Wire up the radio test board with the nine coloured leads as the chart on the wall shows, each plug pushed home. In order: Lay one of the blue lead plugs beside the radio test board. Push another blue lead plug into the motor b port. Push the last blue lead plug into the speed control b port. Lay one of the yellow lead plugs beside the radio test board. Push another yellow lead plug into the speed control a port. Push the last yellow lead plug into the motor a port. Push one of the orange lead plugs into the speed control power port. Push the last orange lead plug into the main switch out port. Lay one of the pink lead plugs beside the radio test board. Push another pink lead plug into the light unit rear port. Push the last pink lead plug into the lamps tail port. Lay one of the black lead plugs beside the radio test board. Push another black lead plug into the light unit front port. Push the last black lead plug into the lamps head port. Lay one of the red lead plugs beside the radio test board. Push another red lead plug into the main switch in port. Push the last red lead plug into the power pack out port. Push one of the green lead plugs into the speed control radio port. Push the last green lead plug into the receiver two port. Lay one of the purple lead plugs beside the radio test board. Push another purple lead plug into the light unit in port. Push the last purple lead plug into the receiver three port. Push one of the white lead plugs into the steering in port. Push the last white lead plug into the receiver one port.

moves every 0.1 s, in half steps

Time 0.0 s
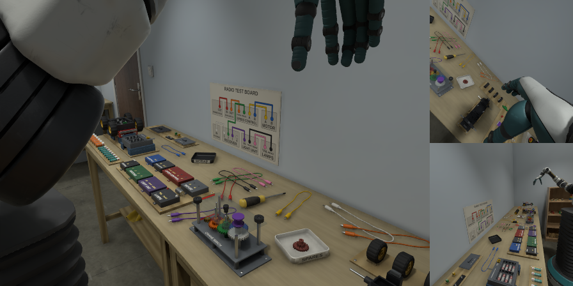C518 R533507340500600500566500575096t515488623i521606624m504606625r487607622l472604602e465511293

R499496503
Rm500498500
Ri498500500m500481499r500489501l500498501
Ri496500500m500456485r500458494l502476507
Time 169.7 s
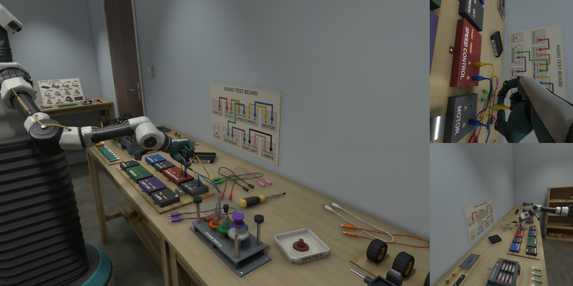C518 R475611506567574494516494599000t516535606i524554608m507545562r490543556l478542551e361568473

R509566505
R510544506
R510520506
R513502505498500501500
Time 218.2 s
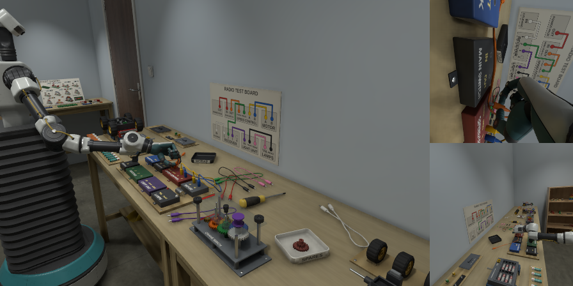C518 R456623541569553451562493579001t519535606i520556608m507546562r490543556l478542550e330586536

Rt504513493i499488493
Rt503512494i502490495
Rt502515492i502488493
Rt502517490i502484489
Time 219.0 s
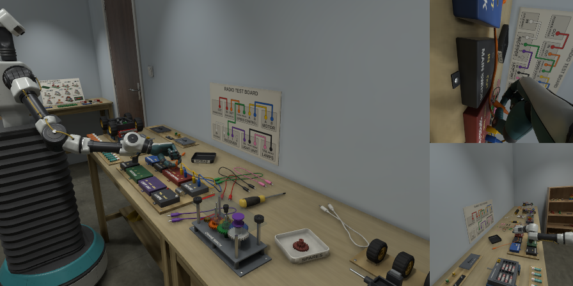C518 R456623541569553451561493579000t521536606i519556608m507546562r490543556l478542550e330586536

hold
Rt502524483
R498500501
hold
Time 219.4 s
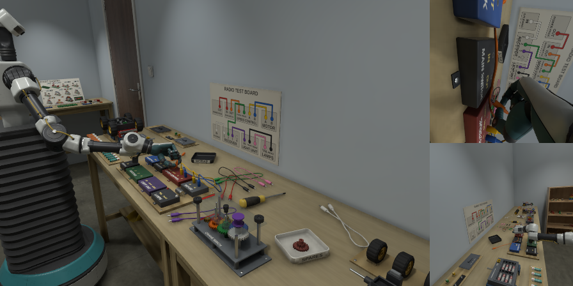C518 R456623540569553451561493579000t521536606i519556608m507545562r490543556l478542550e330586536

hold
hold
R493500495
R489498487
R489498487
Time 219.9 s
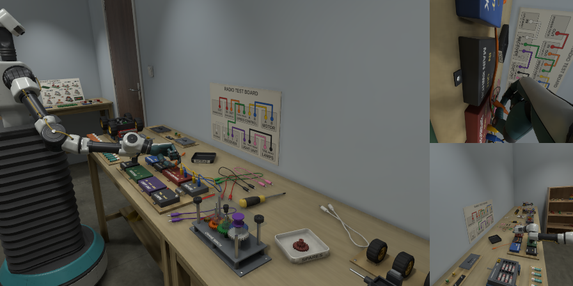C518 R455623540569553451561493579000t521536606i519556608m507545562r490543556l478542550e329586535

hold
R495498498
R496500500
R494500501
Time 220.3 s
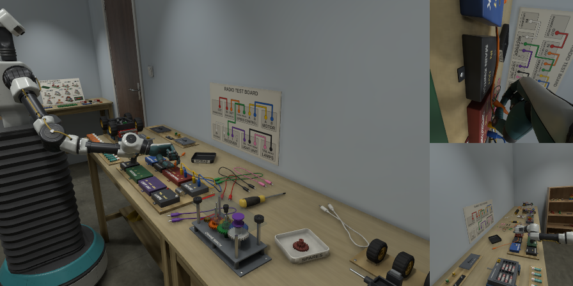C518 R454623539569553451561493579000t521536606i519556608m507545562r490543556l478542550e329586534

R490500503
R487502502
R487500502
R489498505501500502500
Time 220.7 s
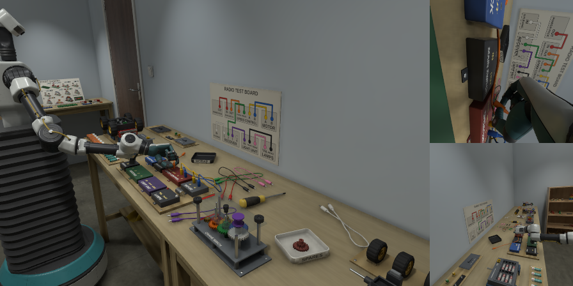C518 R453623539569553451561493579000t521536606i519556608m507545562r490543556l478542550e327586533

R491496509503500505500t501523483i506478482
R492496511505500506500
R491496513505500506500
R491498513504500505500
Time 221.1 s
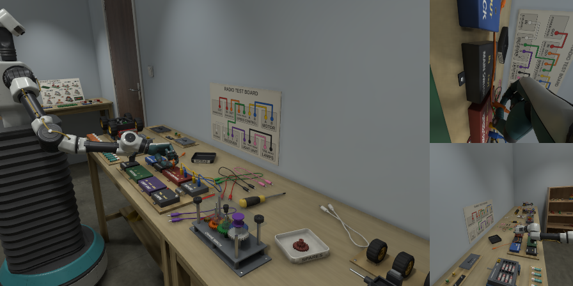C518 R452623540567556452562493578000t520536606i518556609m507545562r490543556l478542550e327585532

R490498516503500505500
R492498511503500505500
R493498508
hold
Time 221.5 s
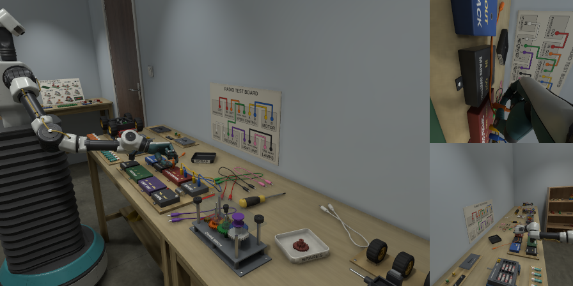C518 R452623541566558452562494578000t519536607i518557609m507545562r490543556l478542550e328585532

hold
hold
R493500508499500498500
R492502511498500496500
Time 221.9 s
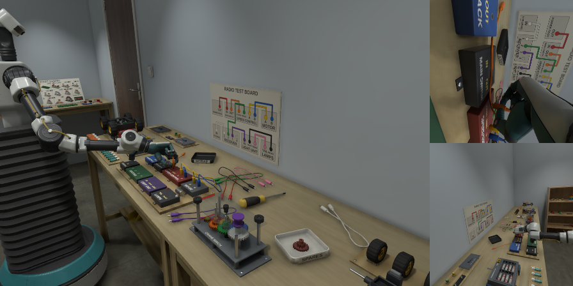C518 R452623541566557452562494578000t518536607i518557609m507545562r490543556l478542550e327585532

R492502511497500495500
R493506508497500493500
hold
hold
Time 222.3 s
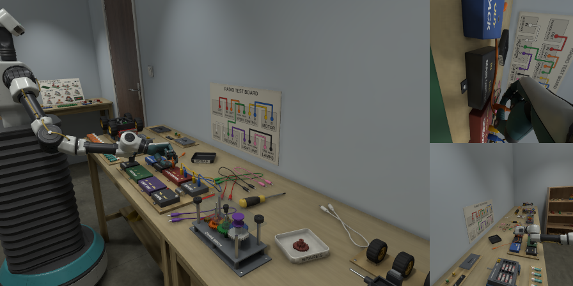C518 R451623542569554451562493578000t518536607i518557609m507545562r490543556l478542550e326586533

hold
hold
hold
hold
hold
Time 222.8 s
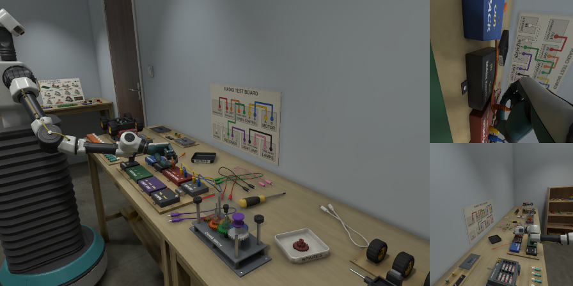C518 R451623542569554451562493579000t518536607i518557609m507545562r490543556l478542550e326586533

R500504500
R501508497
R500516496
R498520496
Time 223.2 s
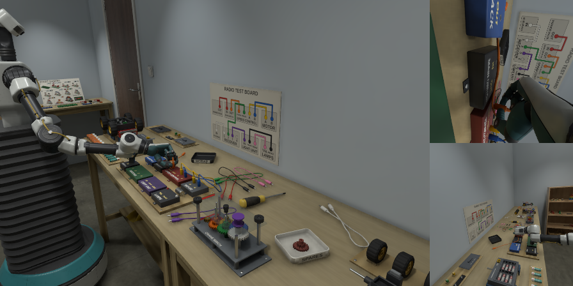C518 R451624542569553451561493579000t518536606i518557609m507545562r490543556l478542550e327587533

R498520496
hold
hold
Rt504524483i506476480
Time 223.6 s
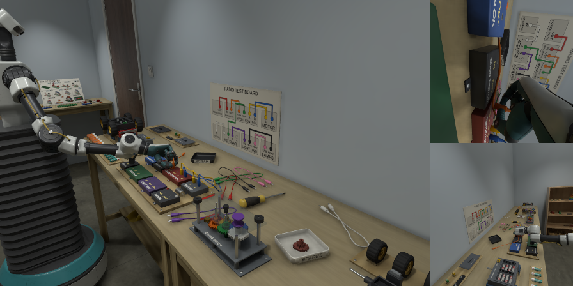C518 R452624541569553452561492579000t517536606i518557609m507545562r490543556l478542550e327587534

hold
hold
R495518498
R493518499
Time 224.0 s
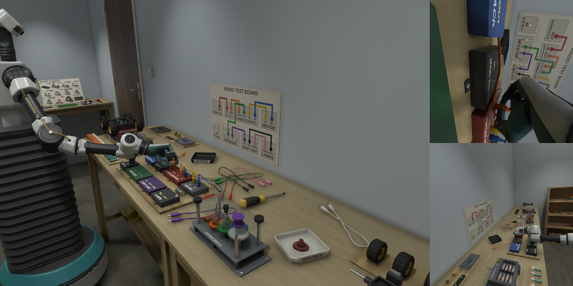C518 R452625542569553452561492579000t517536606i518557609m507545562r490543556l478542550e327587534

R493520499
hold
R494520496
hold
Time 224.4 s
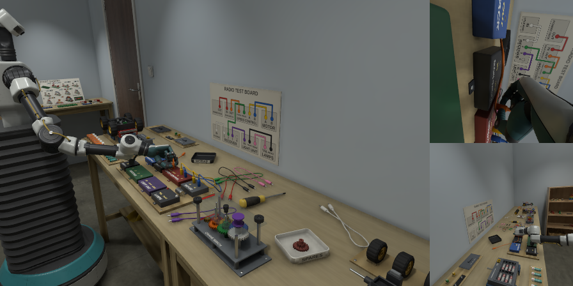C518 R451626542569554452561492579000t516536606i518557609m507545562r490543556l478542550e327587534

hold
R496506500
R494502501
R495496503
R495492503
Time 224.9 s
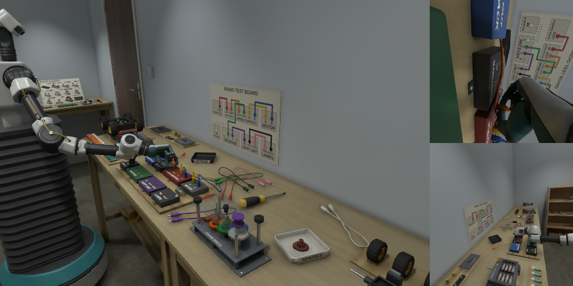C518 R451626542569554451562493578000t517536606i518557609m507545562r490543556l478542550e327587534

R495490503
hold
R495496503
R495502503
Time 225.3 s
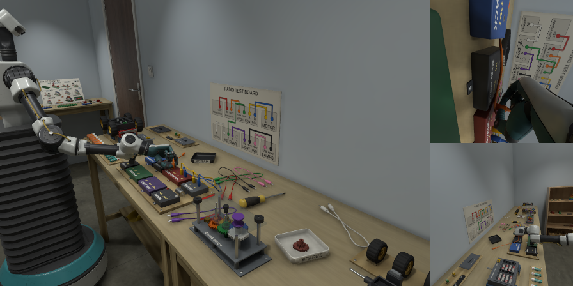C518 R451625542568554451562493578000t517536606i518557609m507545562r490543556l478542550e326587534

hold
hold
R494500501500500500500t503519488i505481487
R494498501t501507496i502493496
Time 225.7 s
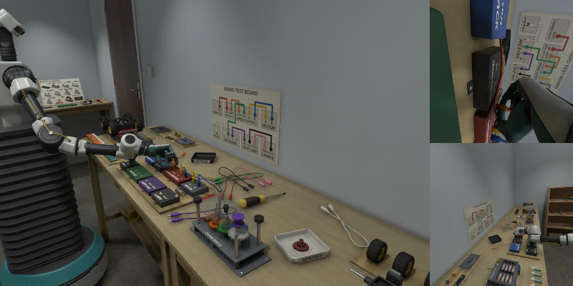C518 R451625542569554451562493579000t517536606i518557609m507545562r490543556l478542550e327587534

Rt500499500i500501500
Rt500497500i499503500
Rt500494501i499505500
Rt500493501i499507499m500499505r500498504l501499503
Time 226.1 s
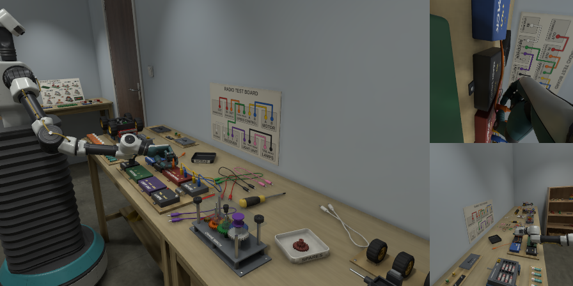C518 R451626542569554451562493578005t517533607i518560609m507545562r490543556l478542550e326587534

Rt500497500m500499506r500499504l500499503
Ri500502499m500500506r500498507l501498506
Rt501501499m500500506l500499503
R499494503i500498500m500500506r500500504
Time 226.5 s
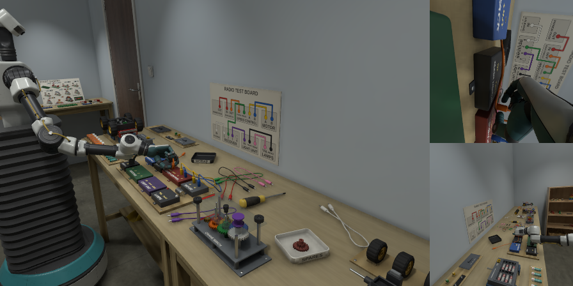C518 R451626542569554451562493578010t517530607i518565608m507544570r490540563l478540556e326587534

R499494503i500499500r500500502l500500502
Rr500500502
hold
Rr500500501l501500502
hold
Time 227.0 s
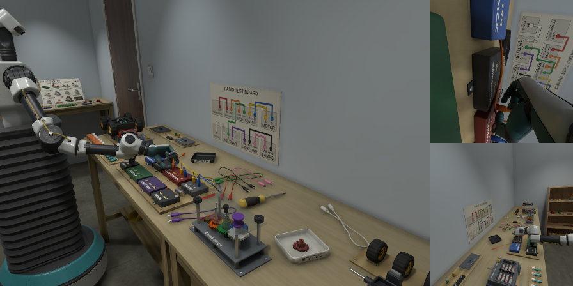C518 R451625542569554451562493579009t518530606i518564608m507544574r490540566l479539559e326587534

R490488507
R476474516
R471452523
R479432526501502497500
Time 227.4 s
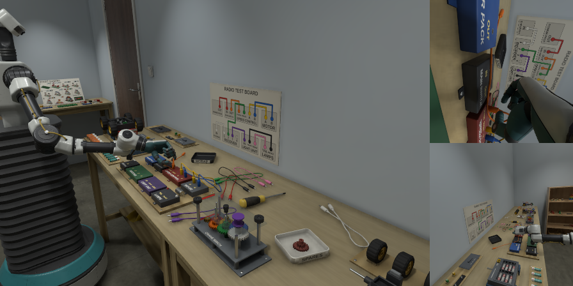C518 R448619545569553451562493579009t518530606i518564608m507544574r490540566l479539559e324586529

R495412527
R509396524501504497500
R518392529507506501500
R522398536518510505500
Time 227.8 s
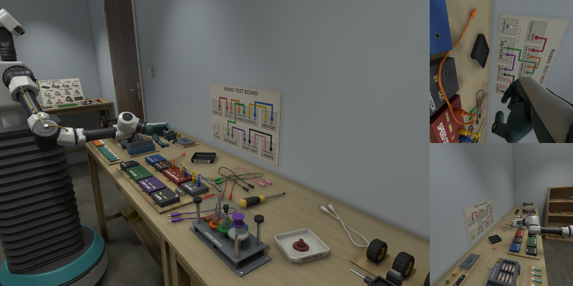C518 R450600550567555451564490576009t518530606i518564608m507544574r490540566l479539559e328579525

R518414547531516509500
R514428557546522513500
R509448565557528517500
R506460568561530517500
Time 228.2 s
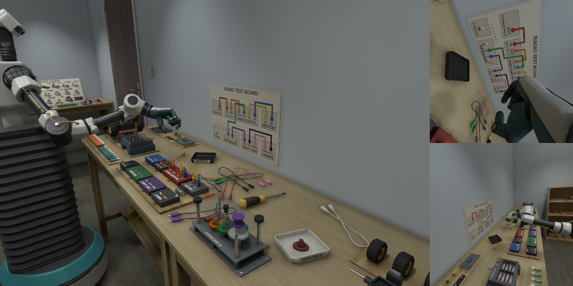C518 R452588562554576463577474558009t518530606i518564608m507544574r490540566l479539559e336579535

R502472565562532519500
R500482560562532519500
R499488558560530518500
R498492556558530519500
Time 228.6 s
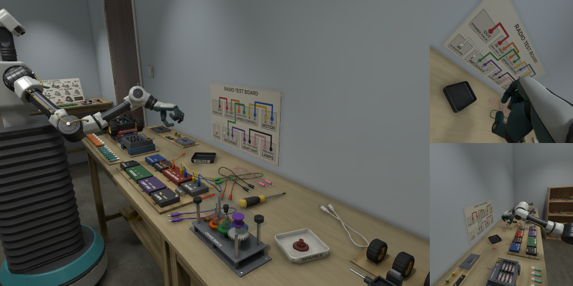C518 R452587575537592489590467527009t518530606i518564608m507544574r490540566l479539559e342580547

R496496557559530521500
R496502557559530521500
R497512559560530522500
R495520560559530525500
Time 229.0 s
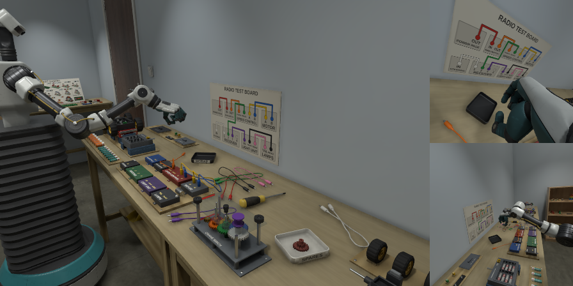C518 R452588587525595518597475499009t518530606i518564608m507544574r490540566l479539559e345580556

R495538560555528527500
R495560555550526525500
R497584544541520520500
R497602526524512513500
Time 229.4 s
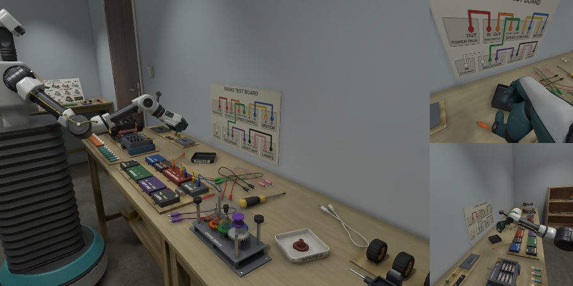C518 R451602600514586548597498476009t518530606i518564608m507544574r490540566l479539559e345582562

R496608511512506506500
R496602502
R496584500499500498500
R496564500
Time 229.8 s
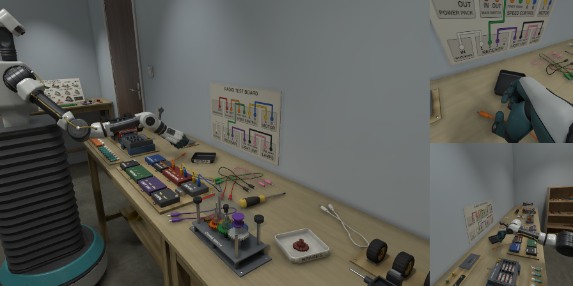C518 R451622600513585550597501474009t518530606i518564608m507544574r490540566l479539559e341587565

R496542502
hold
hold
hold
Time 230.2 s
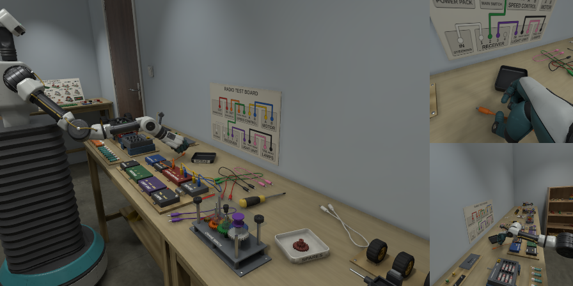C518 R451626601513585550597500474009t518530606i518564608m507544574r490540566l479539559e340587567

hold
R497496499
hold
hold
R497496499
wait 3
R501514517
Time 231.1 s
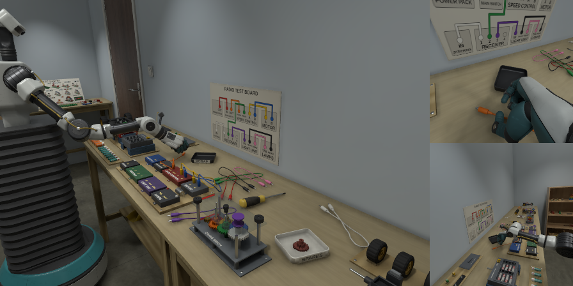C518 R451627600513585550597500474009t518530606i518564608m507544574r490540566l479539559e341587567

R506530535
R508538545498500501500
R508534540497500499500
R505528524
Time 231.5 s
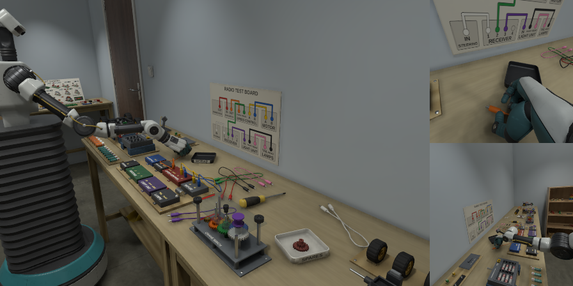C518 R453634607513586550597500475009t518530606i518564608m507544574r490540566l479539559e343585576

R498522510
R496512502
R498504505
R499496507
